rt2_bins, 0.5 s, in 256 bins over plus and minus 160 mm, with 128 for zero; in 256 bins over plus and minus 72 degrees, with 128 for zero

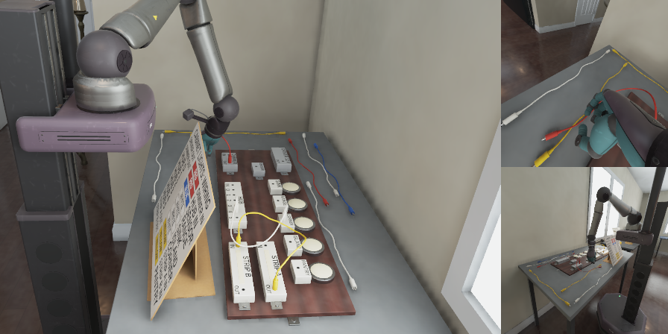R 256 263 864, -18 -26 -95, -34 92 -19, 8, tips 17 30 106, 18 64 107, 7 43 74, -10 40 66, -21 39 59. Base. Camera 259 -981 1510, 12 88 -46, 99 -11 6

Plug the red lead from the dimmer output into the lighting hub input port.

0 124 105 112 130 151 179 232 128 128 128 128 128 128 128 128 128 128 128 128 128 128 128 128 128 128
